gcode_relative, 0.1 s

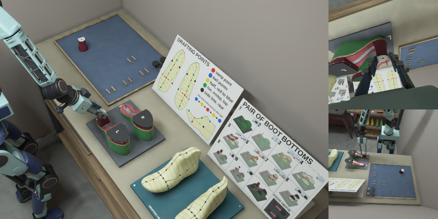R 394 -319 118, 54 0 -84, 1 100 1, 44. Base. Camera 8 -1260 1323, 39 50 -77, 79 -61 1

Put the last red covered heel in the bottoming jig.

G91 G1 X0.4 Y2.2 Z7.0 A0.0 B0.1 C-0.5 S43.5
